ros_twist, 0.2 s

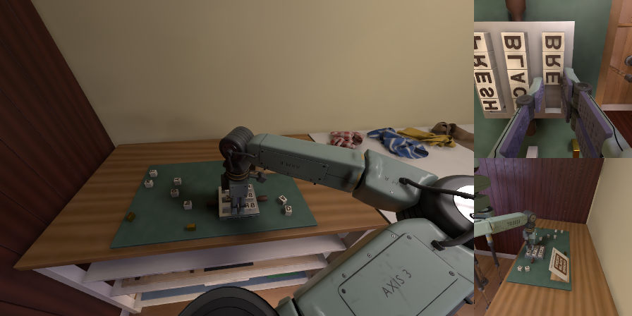R 560 -47 58, 0 0 -100, -100 1 0, 23. Base. Camera 242 -10 514, 78 -9 -62, -11 -99 0

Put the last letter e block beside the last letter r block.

twist: {linear: {x: -0.001, y: -0.002, z: -0.001}, angular: {x: 0.00, y: 0.00, z: 0.00}}
gripper: {position: 0.000}
cmd_vel: {linear: {x: 0.000, y: 0.000}, angular: {z: 0.00}}
